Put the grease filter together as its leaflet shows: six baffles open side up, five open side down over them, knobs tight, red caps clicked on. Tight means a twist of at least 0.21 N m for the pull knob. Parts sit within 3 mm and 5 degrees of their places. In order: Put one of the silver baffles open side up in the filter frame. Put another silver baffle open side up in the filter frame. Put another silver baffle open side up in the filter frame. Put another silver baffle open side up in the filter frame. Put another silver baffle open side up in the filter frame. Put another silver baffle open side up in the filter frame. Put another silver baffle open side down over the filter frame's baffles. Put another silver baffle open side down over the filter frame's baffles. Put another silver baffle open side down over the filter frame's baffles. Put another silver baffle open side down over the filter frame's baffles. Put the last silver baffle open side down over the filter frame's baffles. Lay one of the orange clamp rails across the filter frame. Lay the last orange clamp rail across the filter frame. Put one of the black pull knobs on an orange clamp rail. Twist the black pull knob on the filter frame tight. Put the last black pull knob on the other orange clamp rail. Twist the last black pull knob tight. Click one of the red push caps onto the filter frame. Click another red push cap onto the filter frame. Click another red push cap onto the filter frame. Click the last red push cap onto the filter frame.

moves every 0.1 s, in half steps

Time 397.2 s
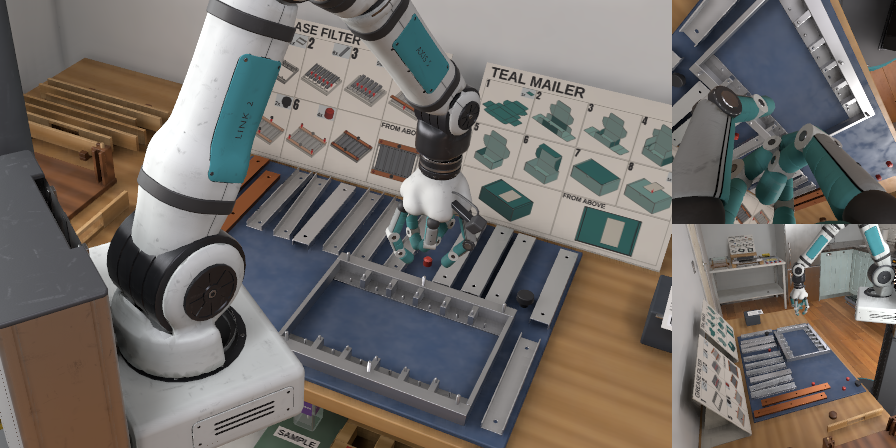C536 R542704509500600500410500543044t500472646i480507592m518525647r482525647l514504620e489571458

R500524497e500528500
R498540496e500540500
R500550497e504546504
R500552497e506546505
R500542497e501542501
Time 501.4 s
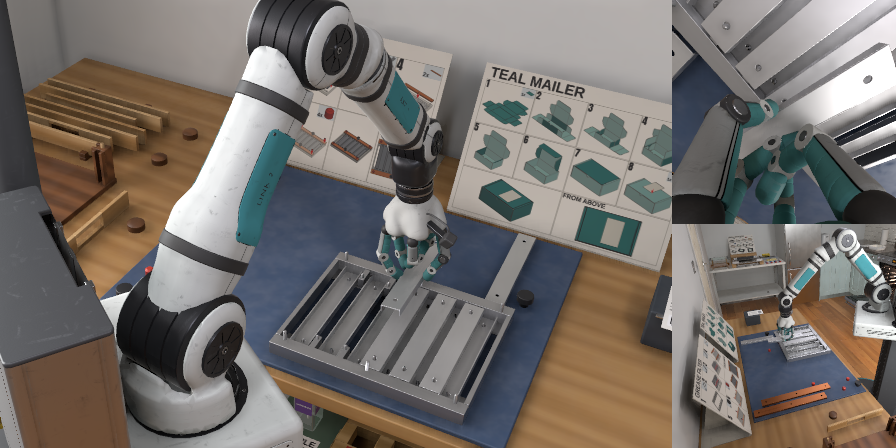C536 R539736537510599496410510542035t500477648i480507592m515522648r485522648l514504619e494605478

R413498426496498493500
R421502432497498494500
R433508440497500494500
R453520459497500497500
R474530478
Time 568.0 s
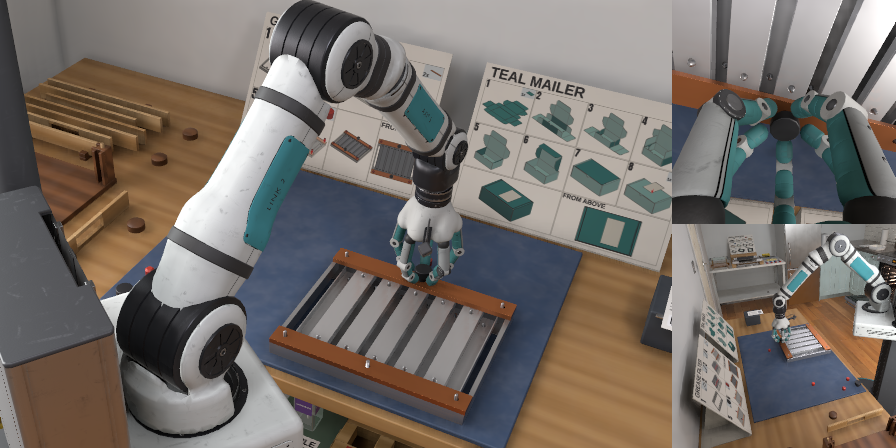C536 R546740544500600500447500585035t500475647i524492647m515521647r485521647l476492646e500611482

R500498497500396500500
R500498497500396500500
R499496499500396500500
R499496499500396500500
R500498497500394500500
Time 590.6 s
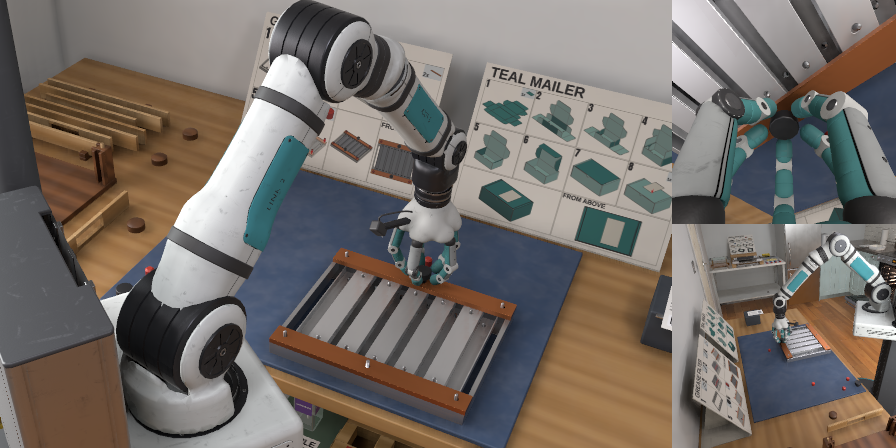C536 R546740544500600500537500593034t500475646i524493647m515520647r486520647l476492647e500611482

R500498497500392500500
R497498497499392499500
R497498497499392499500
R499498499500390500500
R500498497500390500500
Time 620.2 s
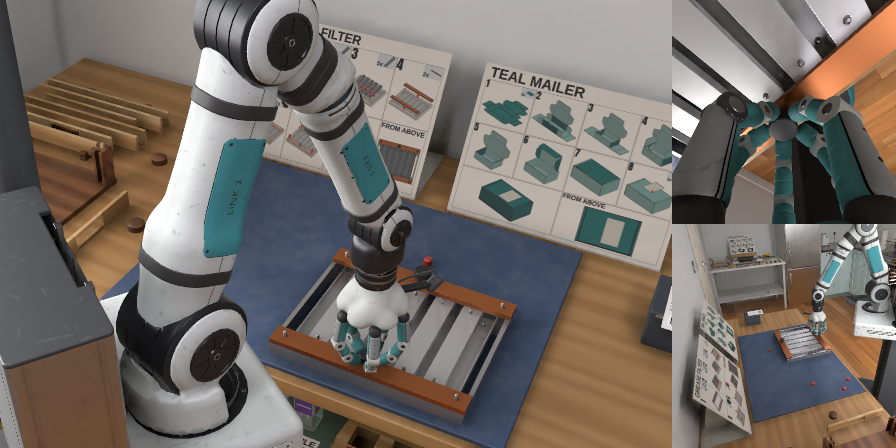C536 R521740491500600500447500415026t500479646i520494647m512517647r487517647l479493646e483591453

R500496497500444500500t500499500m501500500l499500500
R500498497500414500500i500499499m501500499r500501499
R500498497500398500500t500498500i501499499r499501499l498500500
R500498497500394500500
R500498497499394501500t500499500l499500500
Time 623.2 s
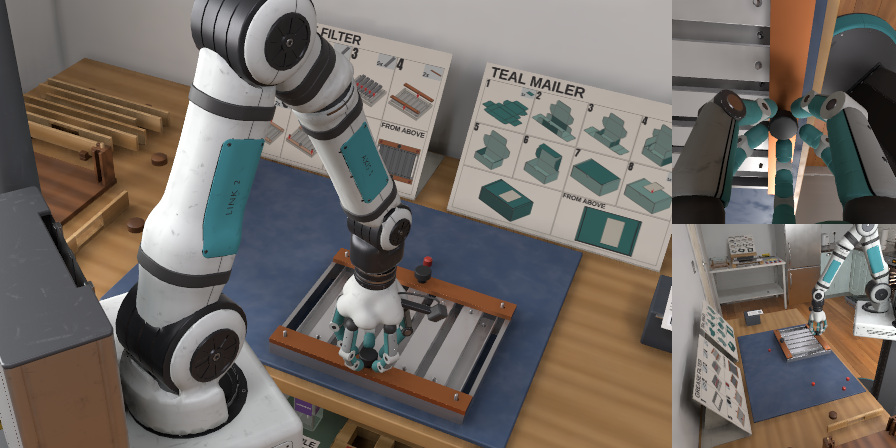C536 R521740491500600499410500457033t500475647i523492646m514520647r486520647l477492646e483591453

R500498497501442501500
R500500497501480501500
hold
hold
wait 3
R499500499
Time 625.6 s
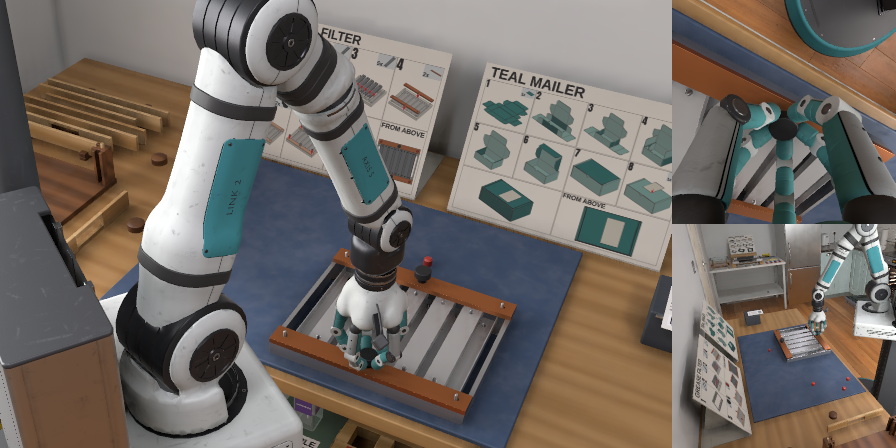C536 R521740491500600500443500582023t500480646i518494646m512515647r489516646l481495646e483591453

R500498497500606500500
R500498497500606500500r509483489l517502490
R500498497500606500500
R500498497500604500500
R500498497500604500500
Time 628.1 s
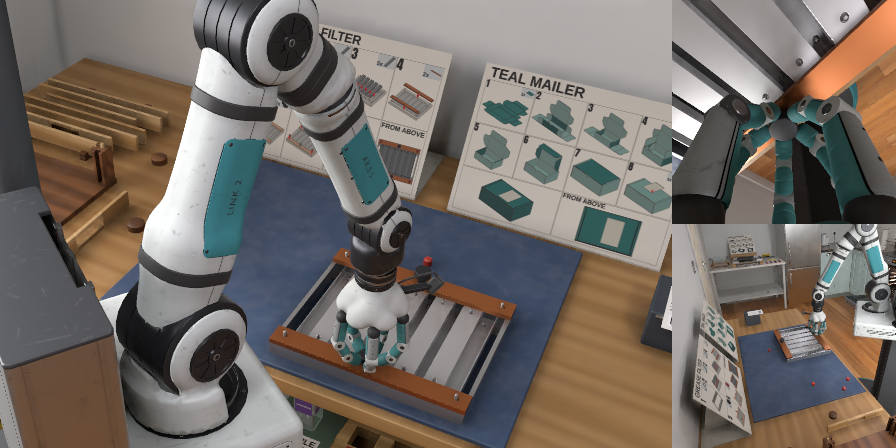C536 R521740491500600500443500418023t500480646i518494646m511516646r488516646l481493646e483591453

hold
Rt500509495i489504494m491490493r507488493l513502493
R499498499500496500500t500503499i497501499m497497499r502496499l504501499
R499498499500492500500t500499500i501500500m501500500r500501500l499500500
R499498499500486500500m501501500
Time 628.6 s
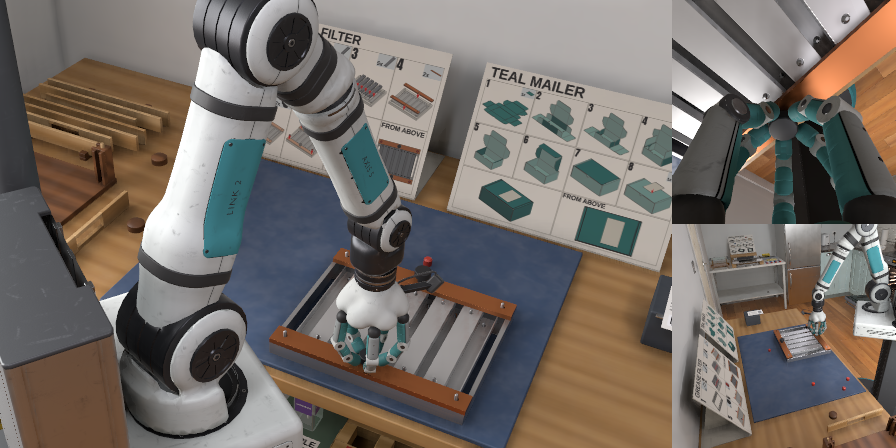C536 R521740491500600500445500416025t500479647i520494646m511516647r487516647l480493646e483591453

R499500499500474500500r500501499
R499500499500440500500t500499499i500499499m500500499r500501499l499500499
R499500499500410500500t500497499i502498499m501502499r498502499l497499499
R500498497500398500500m502502499r498502500l497499500
R501498499501394501500t500498500l499500500
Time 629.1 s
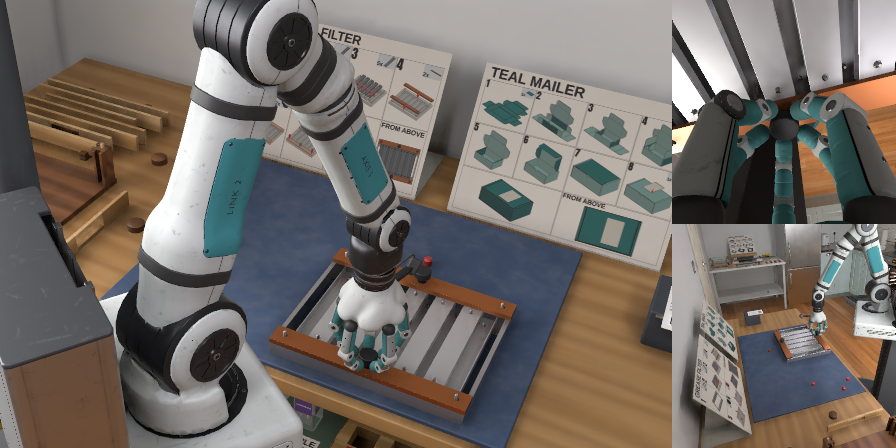C536 R521740491500600500502500400031t500476646i522493646m513519646r486518646l477492645e483591453

R501498499501394501500
R500500497500394500500i501500501m501501501l500500501
R500498497500394500500
R500498497500394500500r500501501
R500498497500394500500
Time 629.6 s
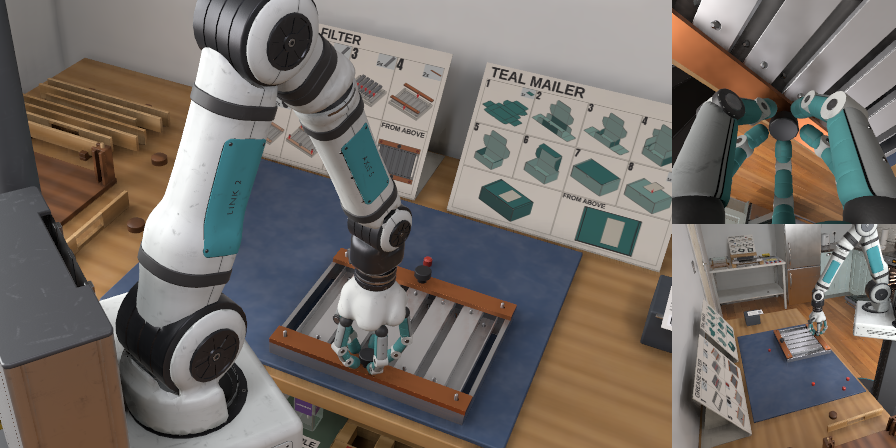C536 R521740491500600500589500454034t500475646i523493646m515520647r485520647l477492646e483591453

R499500499500394500500r500501500
R499498499500396500500
R500498497500396500500
R500498497500394500500
R500500497500394500500
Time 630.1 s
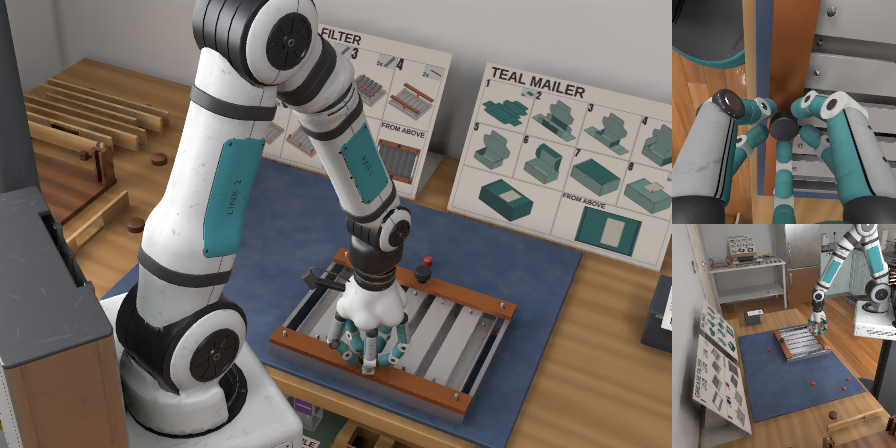C536 R521740491500600500592500539034t500475646i523493646m515520647r485520646l477492646e483591453

R500498497500394500500
R500498497500394500500
R500498497500394500500
R500500497500394500500
R500498497500394500500
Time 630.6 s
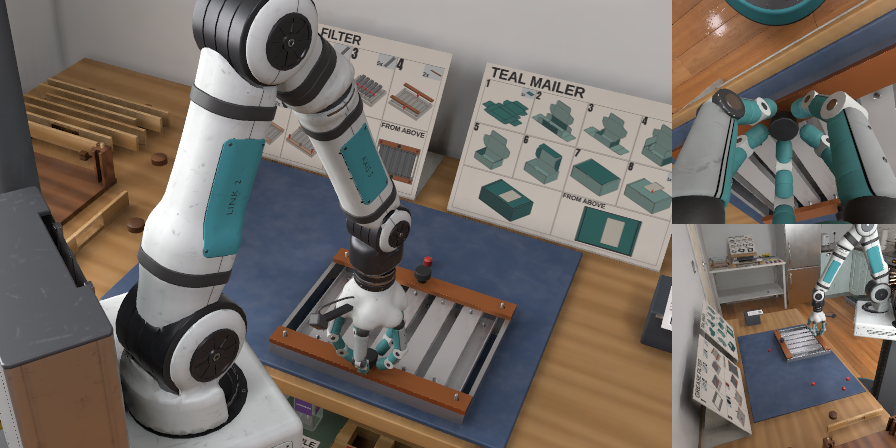C536 R521740491500600500520500598034t500475646i523493646m515520647r485520646l477492646e483591453

R500498497500394500500
R500498497500396500500
R501500499500396500500
R500498500500394500500
R499498499500394500500
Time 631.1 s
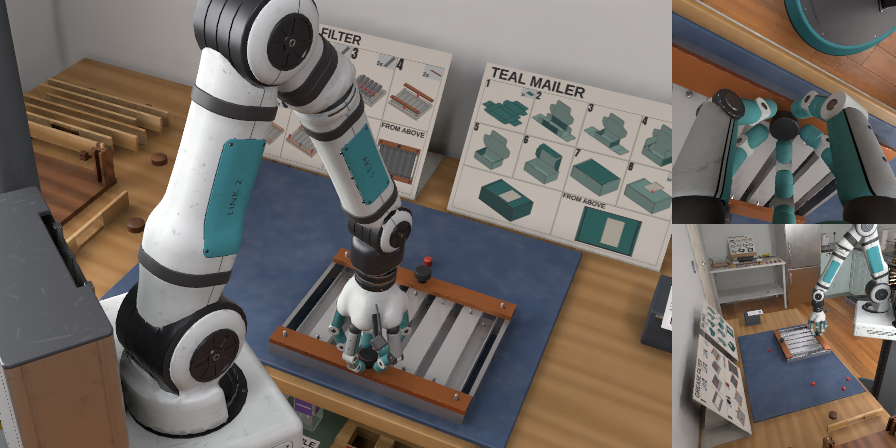C536 R521740491500600500430500571034t500475646i523493646m515520647r485520646l477492646e484591453

R500498497500394500500
R500500497500394500500
R500498497500394500500
R500498497500394500500
R500498497500394500500
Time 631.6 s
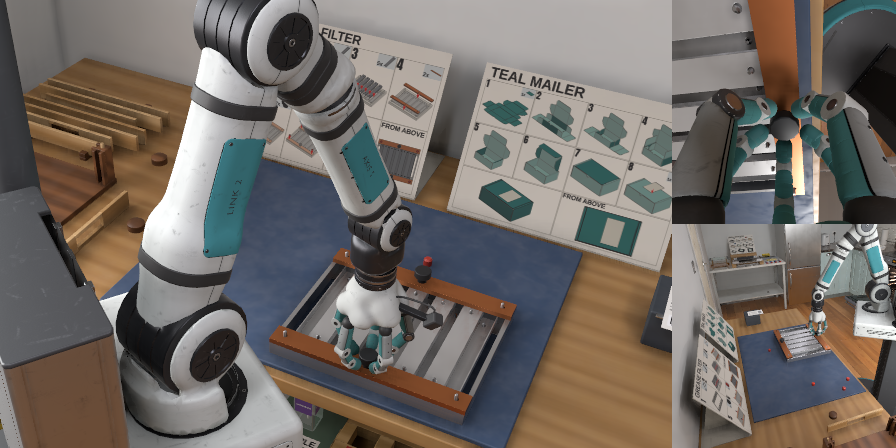C536 R521740491500600500404500472034t500475646i523493646m515520647r485520646l477492646e484591453

R500500497500408500500
R500498497500446500500
hold
hold
R498500496500504500500m499499500
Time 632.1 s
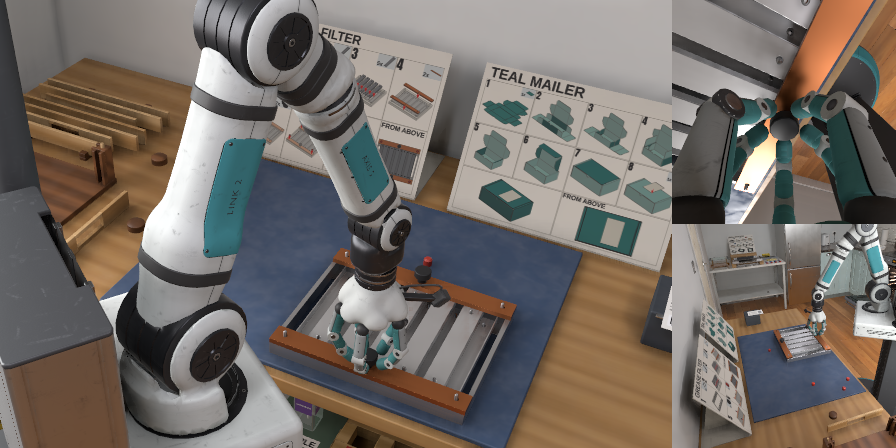C536 R521740491500600499418500442034t500475646i523493646m515520647r485520646l477492646e483591453

R498500496500510500500t500503500i496501500m497496500r502497500l504501500
R499498499501514501500t500504500m497495500r503496500l504502500
R499498499503522500500t500504500i496501500m497495499l505502500
R500498497501554499500t500504500m497495499r503496500l505502500
R500498497500586500500t500499500i500500499m499499499r503496500l501500500
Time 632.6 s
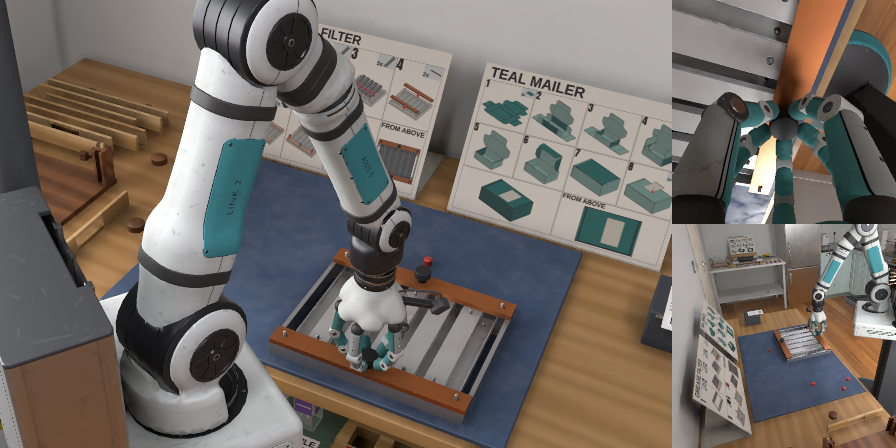C536 R521740491500600500407500462026t500478647i521493647m513516647r488517647l480494647e483591453

R500500497500602500500t500502499i497501499m497497498r501498499l504501498
R500500497500606500500t500507496i490504495m493491494r505492495l510503494
R500500497500606500500t500512494i484506492m489486491r509487491l517505491
R500500497500606500500t500513493i482507490m488484489r510485489l519505489
R500498497500606500500r510486490
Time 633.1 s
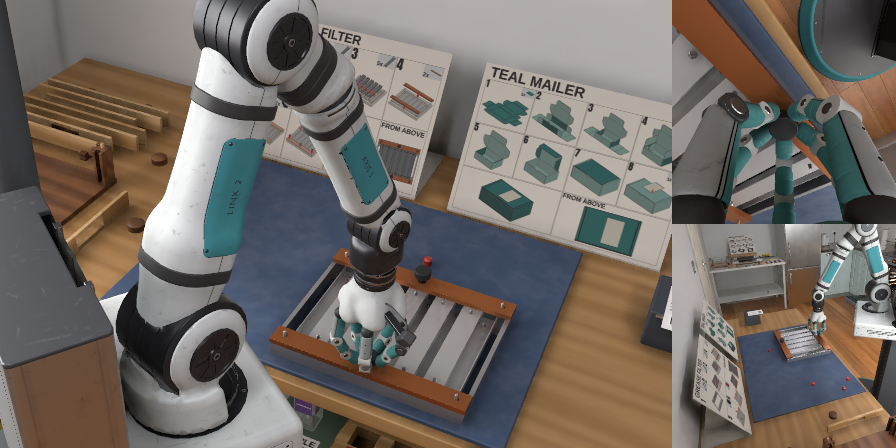C536 R521740491500600500416500554023t500480646i519494646m512515646r489516646l481494646e483591453

R500498497500606500500t500512494m489485490
R500498497500606500500i484506491
R500498497500606500500
R500498497500606500500
R498498496500606500500
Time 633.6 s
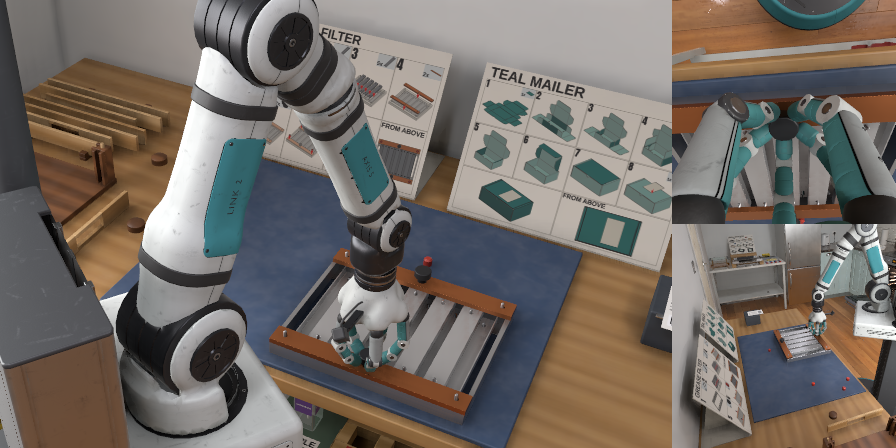C536 R521740491500600500498500600023t500480646i519494646m512515646r489516646l481494646e484591453

R498498496500606500500
R498498496500606500500
R498498496500606500500
R498498496500606500500
R497498497500606500500
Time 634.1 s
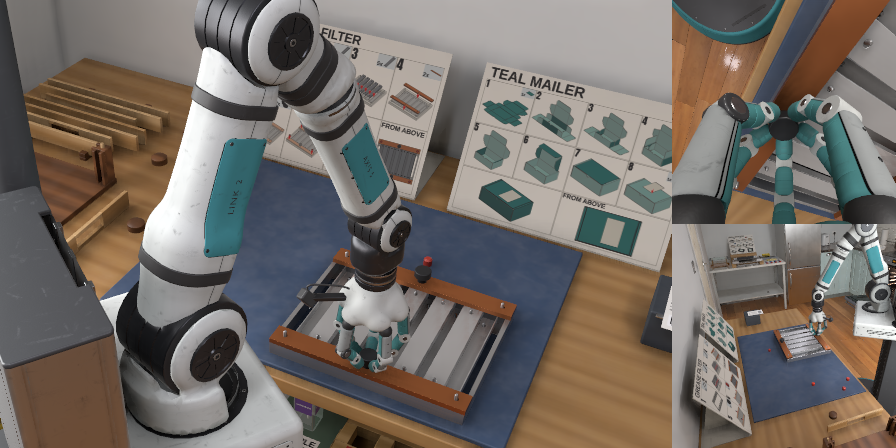C536 R521740491500600500587500550023t500480646i519494646m512515646r489516646l481495646e484591453

R497498497500606500500
R497498497500606500500
R497498497500606500500
R497498497500606500500
R497498497500606500500
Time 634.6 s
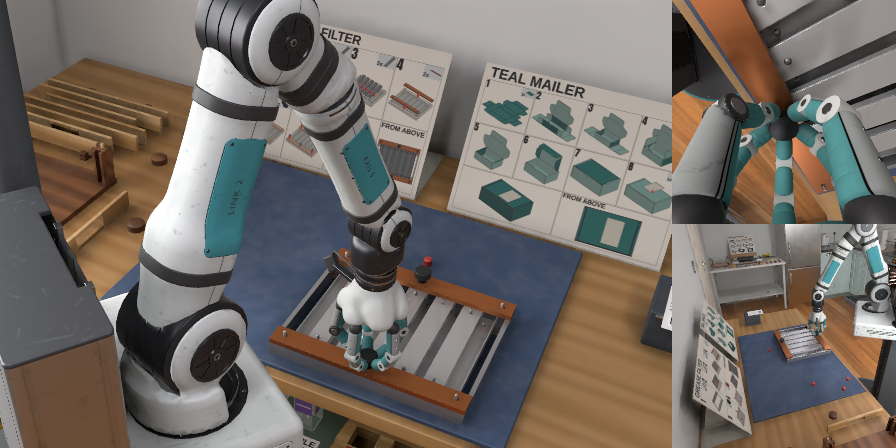C536 R521741491500600499594500465023t500480646i519494646m512516646r489516646l481495646e484591453

R499498499501606499500
R499498499501606499500
R499498499500606500500
R499498499500606500500
R499498499500606500500
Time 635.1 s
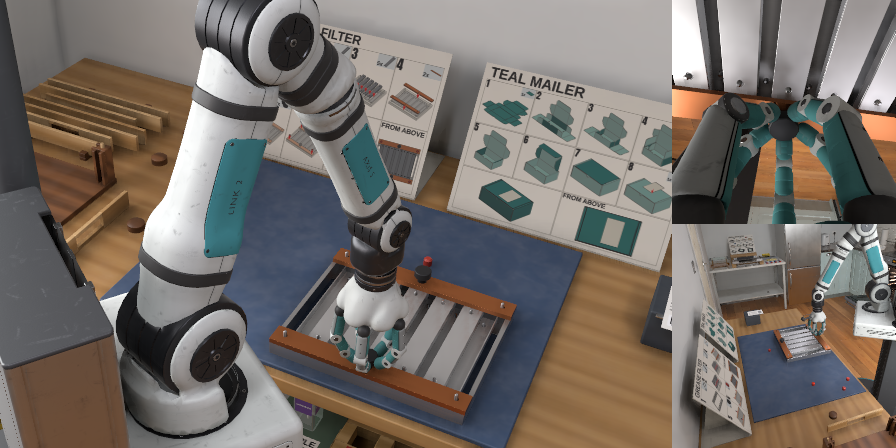C536 R521741491500600499524499403023t500480646i519494646m512516646r489516646l481495646e484591453

R499498499501606499500
R499498499501606499500
R499498499500596500500
R499498499500558500500
R499498499500520500500
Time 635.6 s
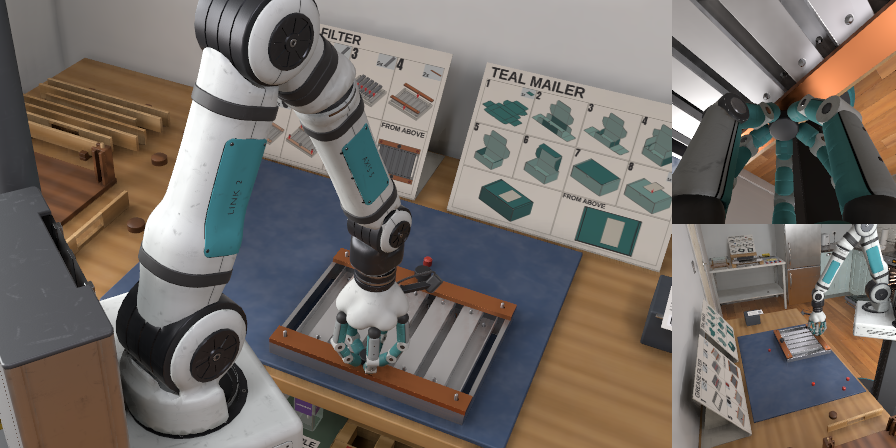C536 R521741491500600499444499417023t500480646i519494646m512515646r489516646l481495646e484591453

hold
hold
R500498497501496501500t500508496i488503494m491489493r507489493l513503493
R501498499501492501500t500502499i496501498m497497498r502497498l504501498
R500498500500488500500t500499500i501500500m501500500r500501500l499500500
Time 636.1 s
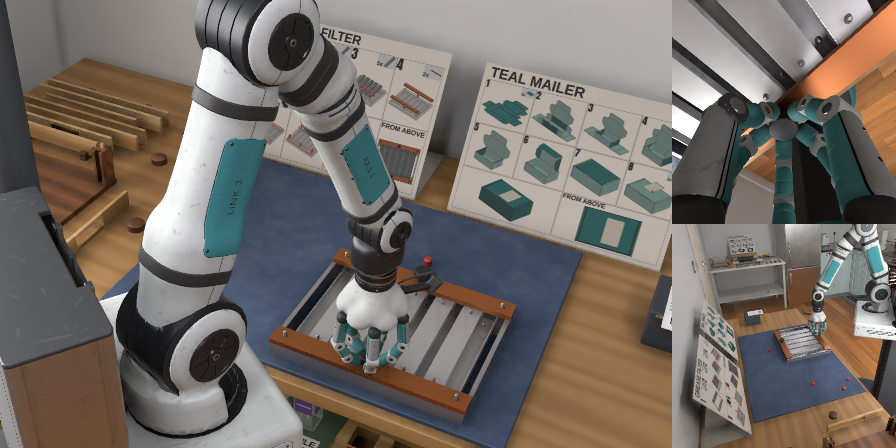C536 R521741491499600500446499416025t500479646i520494646m512516647r488516646l480494647e484591453

R500498500500476500500m501500500
R499500499500442500500t500499500i501499500m501500500r500501500
R500500497500410500500t500499500l499500500
R500500497500394500500t500498500i502499500m502501500r499502500l498499500
R501498499501392501500i501499499m502501499r499502499
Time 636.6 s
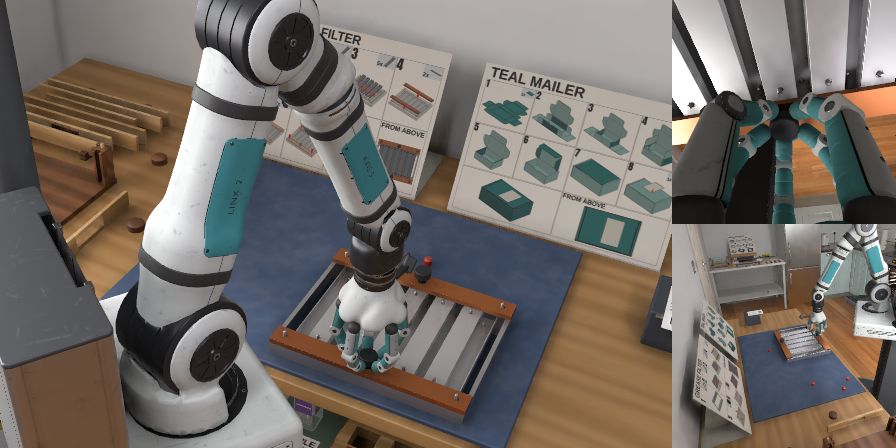C536 R521741491500600499512499401030t500477646i522493647m514518647r487518647l479494647e484591454

R500498497501392501500
R500498497500392500500
R500498497500390500500i501500500m501501500r499501500l499500500
R499498499500390500500i501500501m500501500r499501501
R500500497501392501500t500499500m500501500l499499500
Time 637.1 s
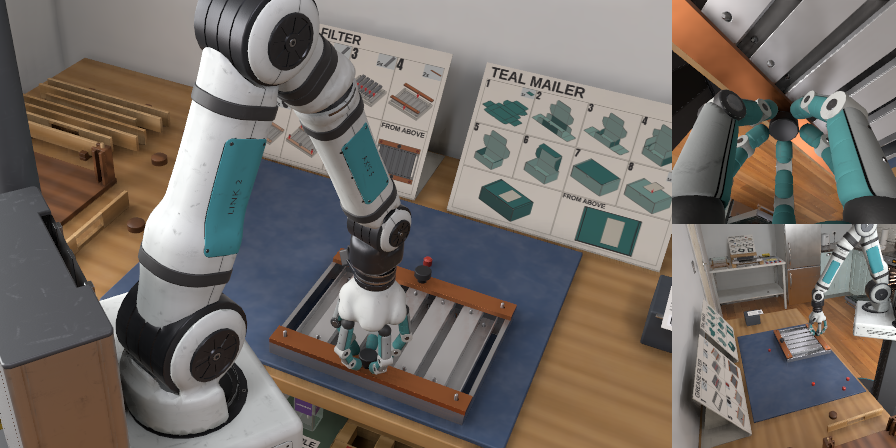C536 R521741491500600499590500456032t500476646i523493646m515519646r486520646l477493647e484591453

R500500497501392501500
R500498497500392500500
R500498497500392500500l499500500
R500498497500392500500
R500498497500390500500
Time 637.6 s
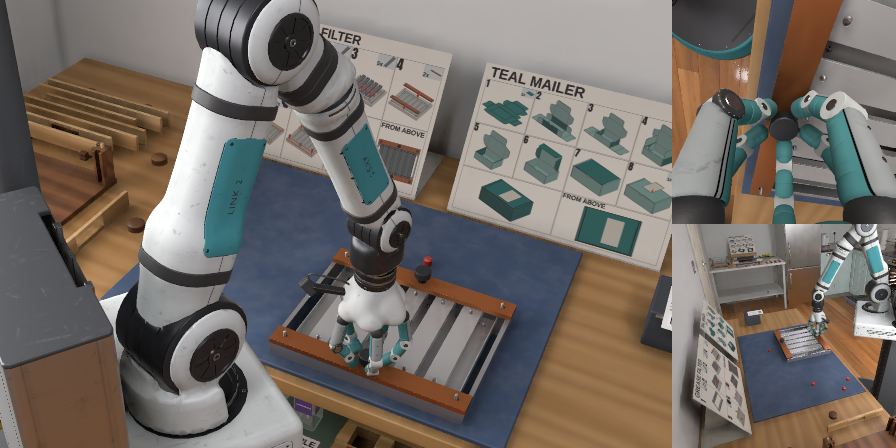C536 R521741491500600500586500552034t500475646i524493647m515520646r485520647l476492647e484591453

R499498499500390500500
R500500497500392500500
R500500497500392500500
R500498497500392500500
R501498499500390500500
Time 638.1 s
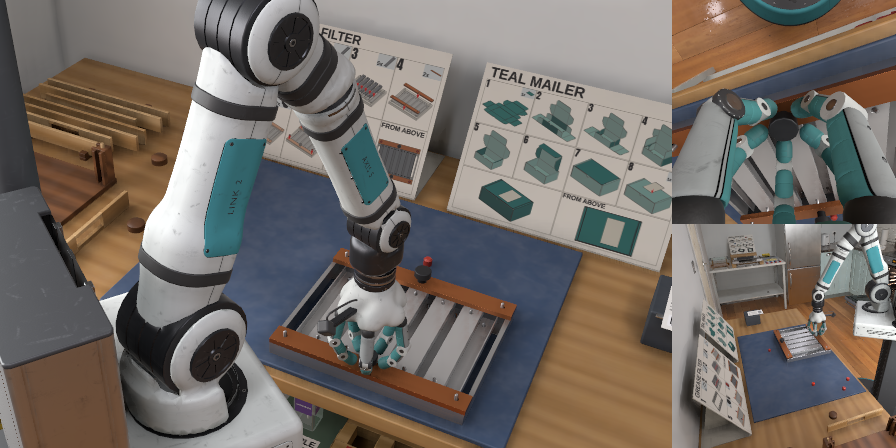C536 R521741491500600500502500600034t500475646i523493647m515520646r485520647l476492647e484591453

R500498497500390500500
R500498497500392500500
R499498499500392500500
R499498499500392500500
R500500497500394500500
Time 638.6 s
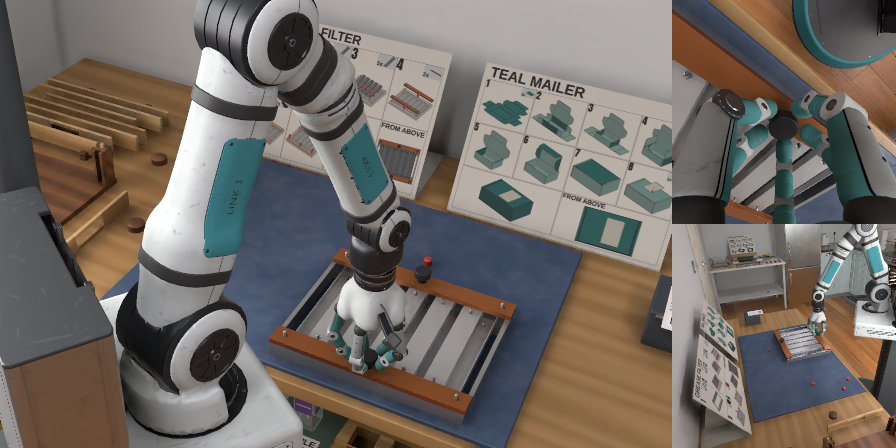C536 R521741491500600500417500556034t500475646i523493647m515520646r485520647l476492647e484591453

R500500497500428500500
R500498497500470500500
hold
hold
R500500497500504500500i499500500m499500500r500499500l501500500
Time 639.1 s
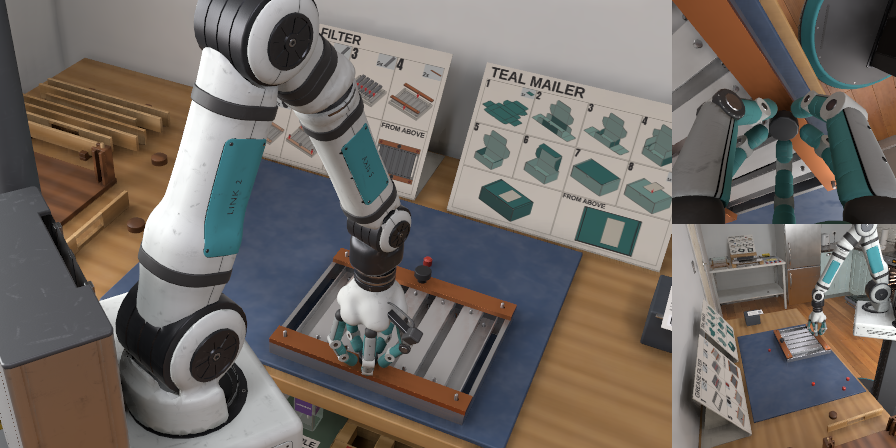C536 R521741491500600500407500536034t500475646i523493647m515520646r485520647l476492647e484591453

R500498497500508500500t500503500i495501500m497497500r503496500l505501500
R501498499500514500500t500504500
R500498497500524500500i495502500m497496500r503496500l505502500
R500500497500556500500t500504501i499501500m497496500r503496500l505502500
R500500497500588500500t500501499i496502498m498497498r502497498l504501498
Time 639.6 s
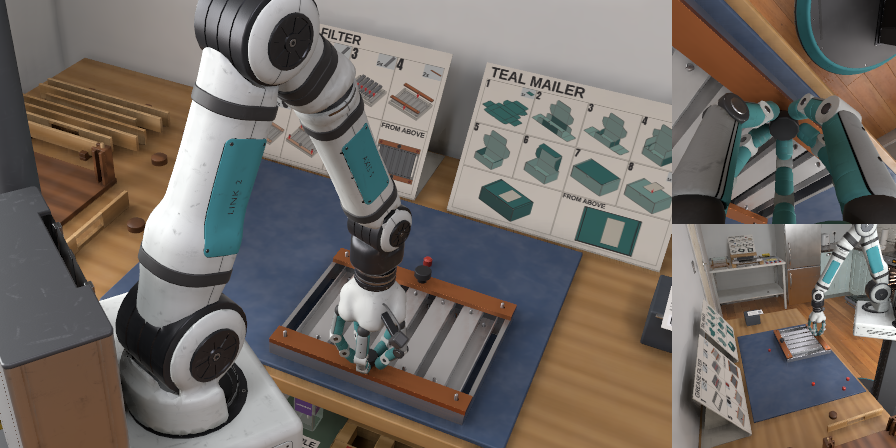C536 R521740491500600499423500563026t500479647i520493648m512517647r488517648l480494648e484591453

R500500497500604500500t500506497i489504494m494492495r506491494l511503494
R500500497500610500500t500510494i482507490m490487491r510486490l517504490
R500498497501610499500t500512494i481507489m489486490r510485490l518505489
R500498497501610499500
R500498497500608500500
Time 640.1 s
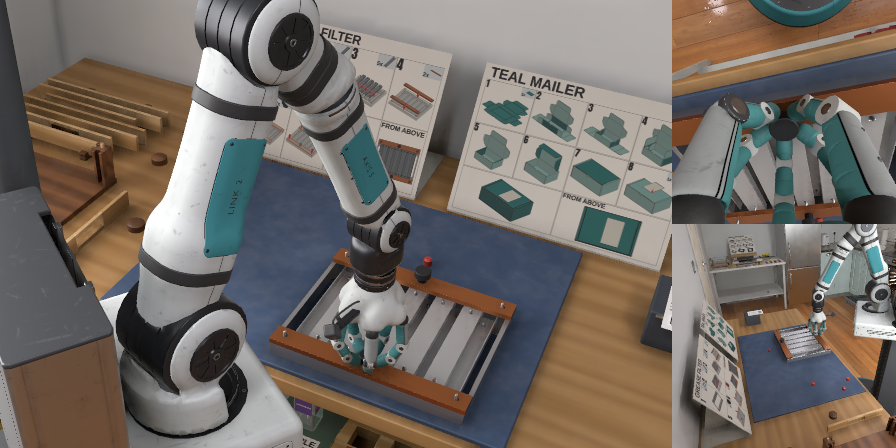C536 R521741491500600500512500599024t500480646i519493646m512516646r489516646l481494646e484591453

R500498497500608500500i483507490
R499498499500610500500
R499498499501610499500
R500498497501610499500
R500498497500608500500
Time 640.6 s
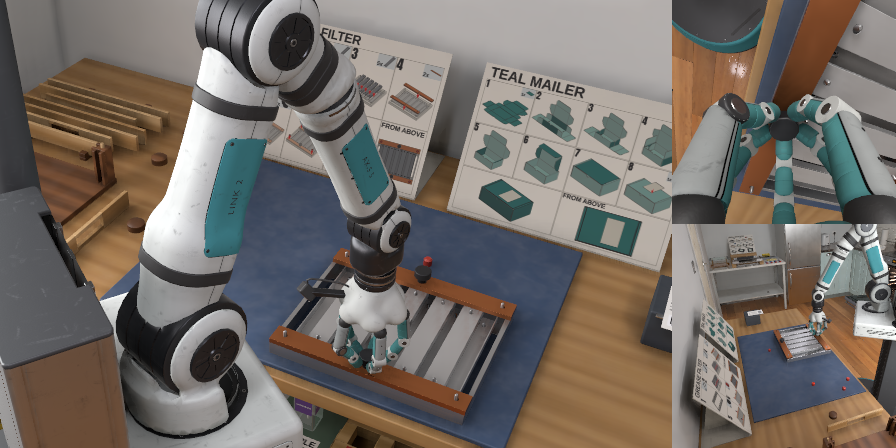C536 R521741491500600499590500543024t500480646i519494646m511516646r489516646l481494646e484591454

R500498497501608501500
R500498497501610499500
R499496499501610499500
R499496499500610500500
R500498497500610500500r510485490l518503490
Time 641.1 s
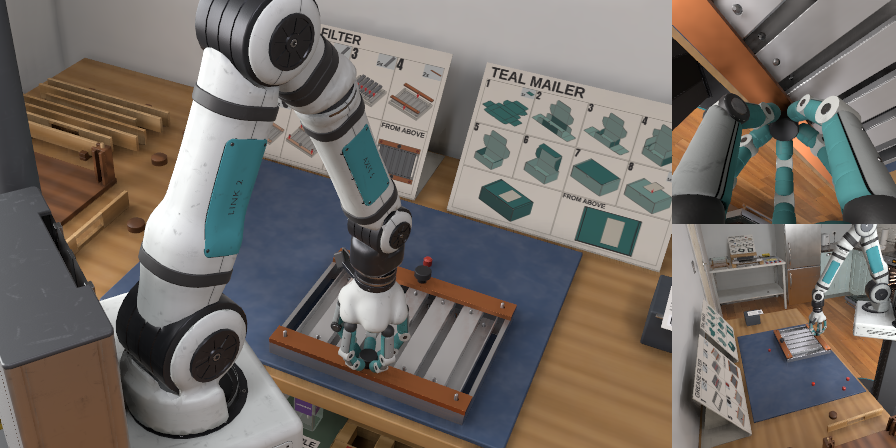C536 R521741491500600500585500447024t500480646i519493646m512516646r489516646l481495646e484591453

R500498497500610500500t500510495i484507491m490487491r509485491l517503491
R499496499500610500500t500507497i488506494m492491494r506489494l513501494
R500496500500610500500t500507496i488507493m491491493r506488493l514501493
R501498499501610499500t500509495i485508491m488489492r507485492l517501492
R500498497501610499500t500511494i484512490m485489490r506482490l520498490
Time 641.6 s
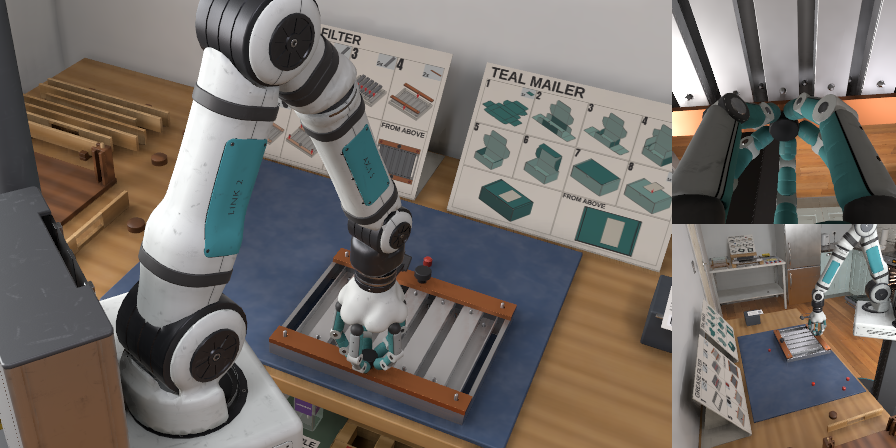C536 R521741491500600500502500400024t500480646i517489646m515513646r493519646l481498646e484591453

R500496497500608500500i486514490m484491491r504481490l520496490
R500496497500592500500i487516490m482492491r501480490l520493490
R500496497500570500500i488518491m481494491r500479491l521491490
R499496499500540500500i489519491m480495491r499478490l521490490
Ri490520490r498478490l522489489
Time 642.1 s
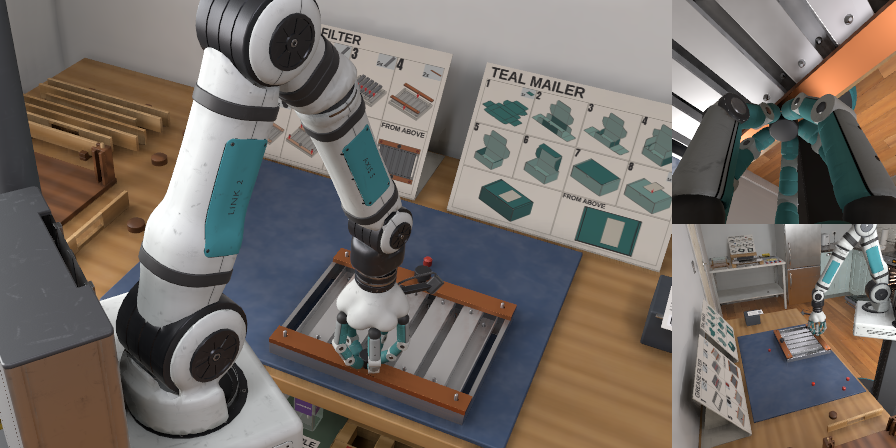C536 R521741491500600500444500417023t500480645i516489646m516512645r494519646l480499646e484591453

Rm479496491r497477490
hold
R500496497500504500500t500508496i490515493m484495493r500482492l518493492
Rt500503499i496505498m494498498r501494498l507498498
Rt500499500i500499500m501500500r500501500l501500500
Rm500501500l500499500
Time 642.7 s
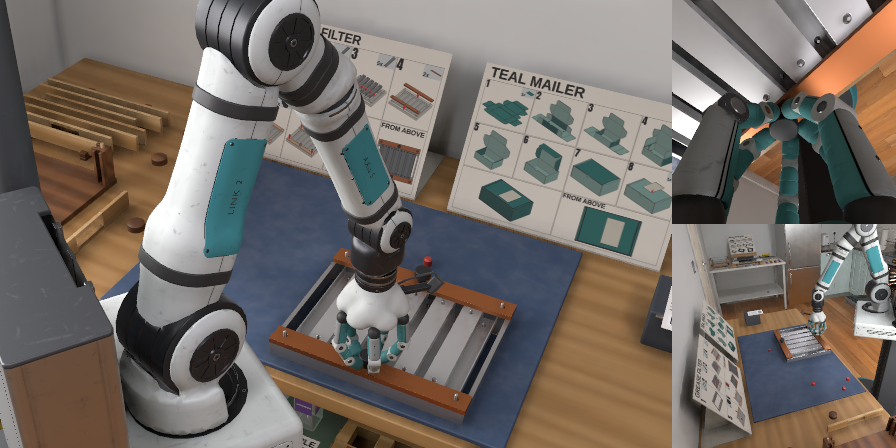C536 R521741491500600500444500417026t500479646i517487646m517512646r494520646l479500647e484591453

Ri501500500m500501500r499500500l500499500
Rt500499499m500501499r499500499l499498499
Rt500498499i503501499m501503499r497501499l498498499
Rt500496499i504500499m501503499r497502499l497497499
Rt500498500r497502500
Rt500499501i504500501m500503501r497502501l497498501
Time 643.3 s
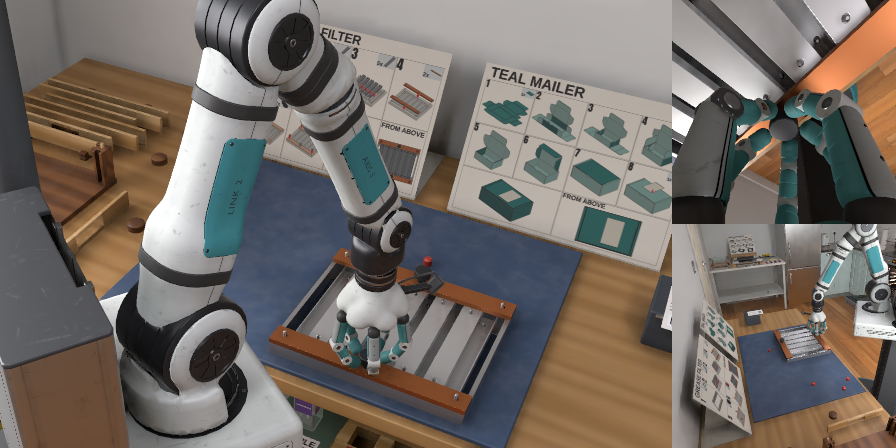C536 R521740491500600500443500418032t500476645i520487645m518515645r491522645l476497646e484591453

Rt500500501i503502501m499504501r496500501l499497501
Rt500499501i503503501m498504501r495499501l500496501
Ri502503501m498503501
Ri502502501m499502501l500497500
Ri501502500
Rr499500500
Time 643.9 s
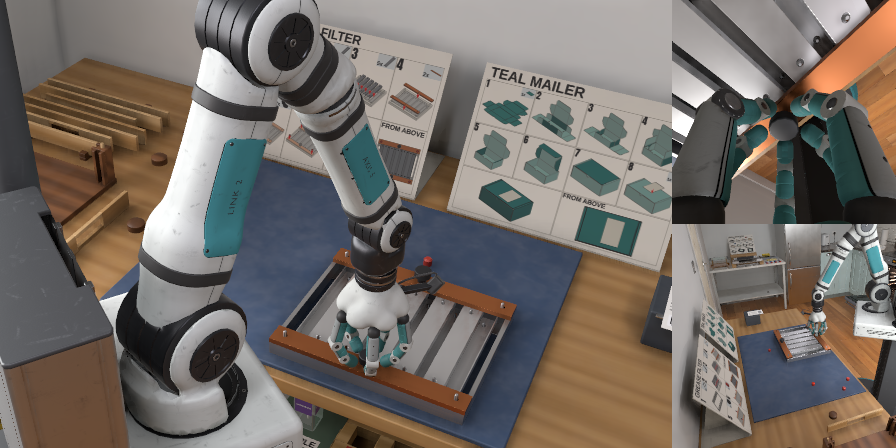C536 R521741491500600500443500418035t500475646i524491647m516520647r486521646l476492647e484591453

R499488499
R500476500
R505466510500498500500
R512464528500494500500
R525476559500486500500
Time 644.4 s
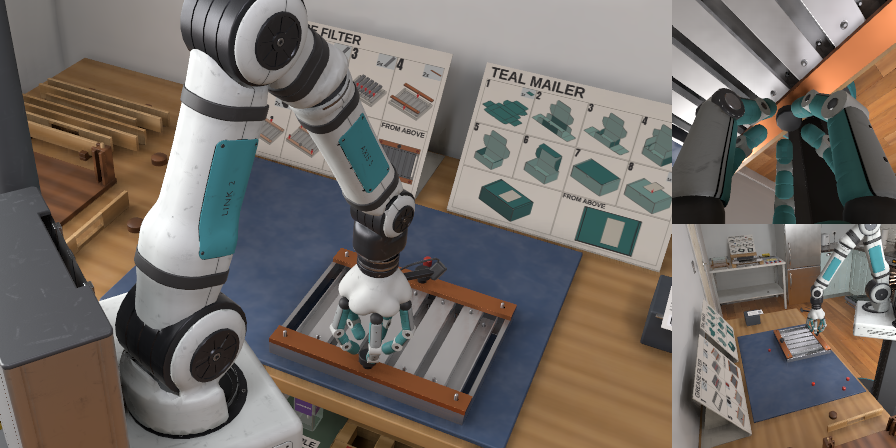C536 R522735494500600500445500417036t500475646i524492646m516521647r485521646l475492646e481590451

R535490585500480500500
R540498601500478500500
R540500603500476500500
R542498602503476500500
R540498601503476500500
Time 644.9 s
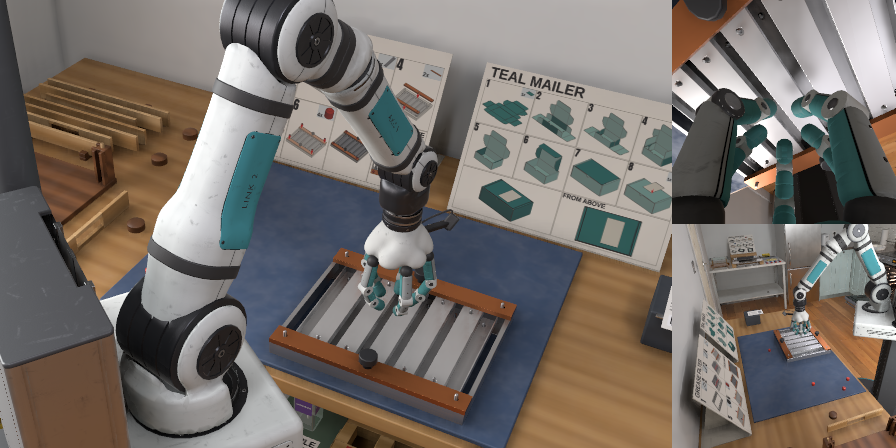C536 R532734520500600499463499407036t500475646i524492646m516521647r485521646l475492646e489597465

R540498601501478499500
R540498601500478500500
R542498602501476501500
R542498602503476500500
R539498599501478499500
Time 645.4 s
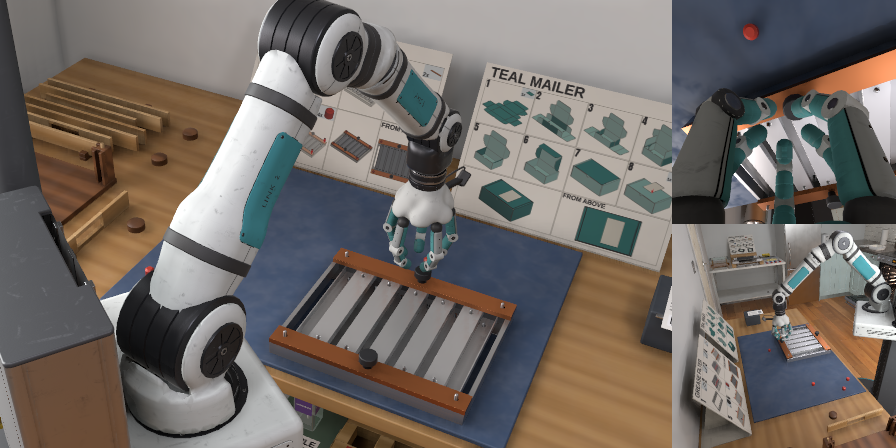C536 R544734548499600499484499401036t500475646i524492646m516521647r485521646l475492646e497610482

R535500591501480499500
R528508570503484500500
R518514545503490500500
R509510520501494499500
R503502506501498499500
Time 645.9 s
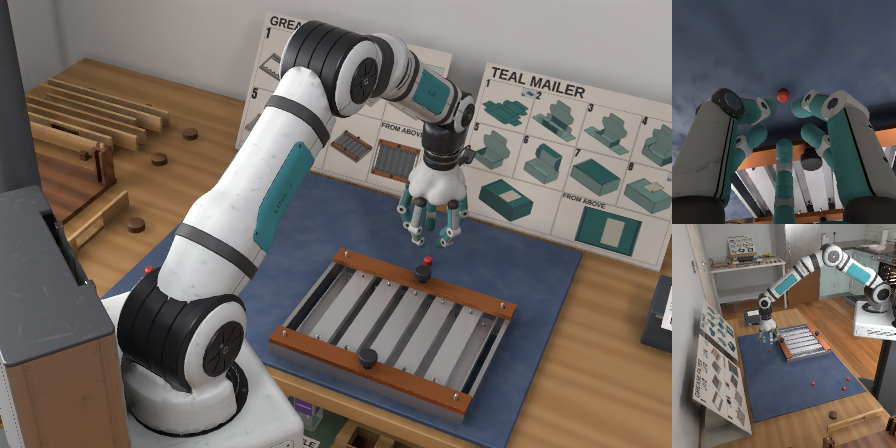C536 R550736565500600499496499400036t500475646i524492646m516521647r485521646l475492646e502621491

hold
hold
R500522497i499500500m498499500r500499500l501500500
R500546500i499500500m499500500
R500554500t500504498i494502497m495495497r503494497l506502497
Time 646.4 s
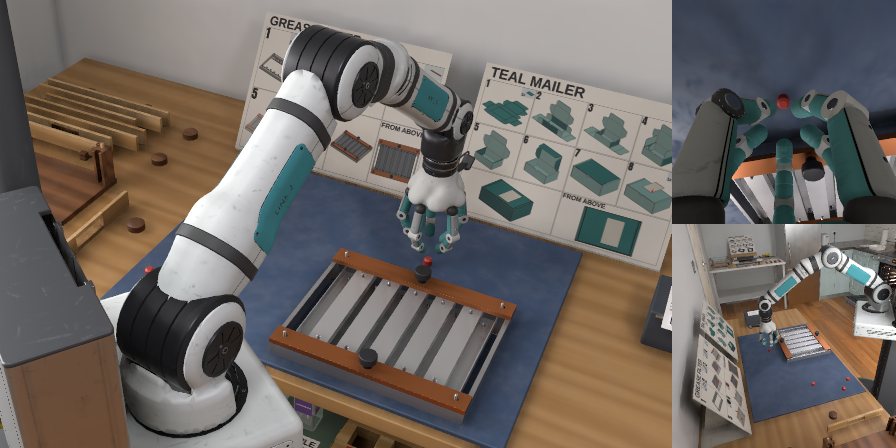C536 R550741565500600499496499400035t500475646i524492646m515520647r485521646l476492646e503624493

R500546500t500500501i499500500m499499500r500499500l501501500
R498538496t500501500i499500500m499498500r501499500l501501500
R498526496t500505498i493502497m495493497r505494497l508503497
R498514496t500500501i501500501m500500501r500501501l500500501
Rt500501500i499501500m499498500r501499500l502500500
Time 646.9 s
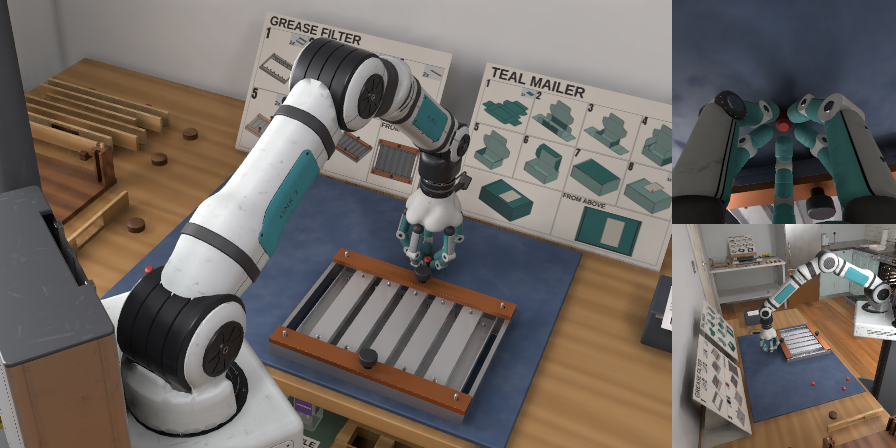C536 R550750565500600499496499400023t500479645i518494644m511515645r489516644l482494644e505629496

Rt500505498i494502497m496495497r504495497l506502497
Rt500500501i502499501m502503501r499501501l498499501
Ri503499502
Rt500496502
R500496500
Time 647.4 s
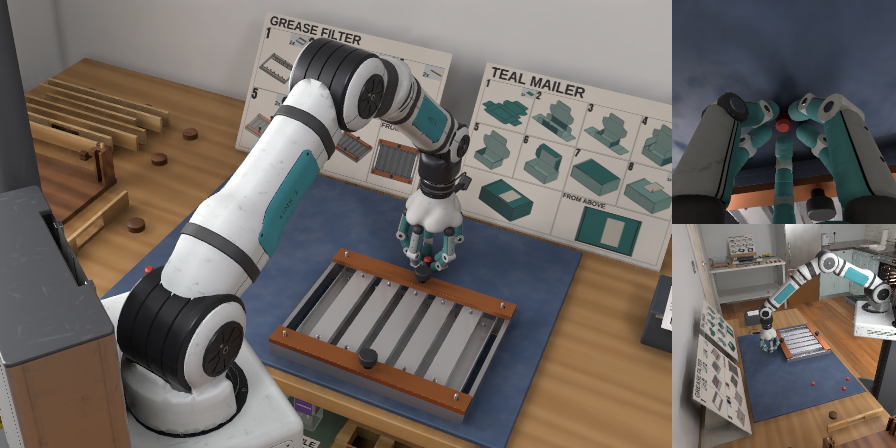C536 R550751565500600500496500400028t500478647i521493646m513518646r487518646l479493646e505629496

hold
hold
hold
Rt500504500i497501500m498497500r501498500l503501500
Rt500505500i495502500m497496500r502497500l504501500
Rt500505500m497496500l504502500
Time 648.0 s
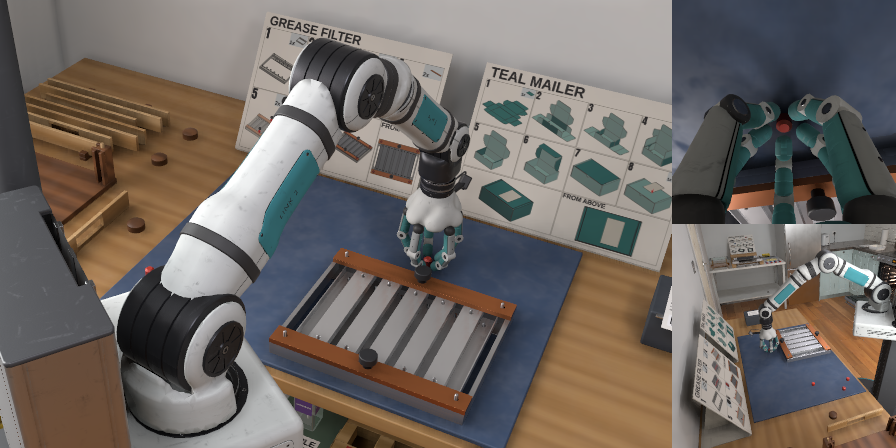C536 R550750565500600500496500400024t500481647i519494647m512516647r488516646l481494647e505629496

Rt500505500i495502500m497496500r503497500l505502500
Rt500505500i495502500m497496500r503497500l505502500
Rt500505500i495502500m497496500r503497500l505501500
Rt500505500i494502500m497495500r502496500l505501500
Rt500505500i494502500m499499500r502496501l505502500
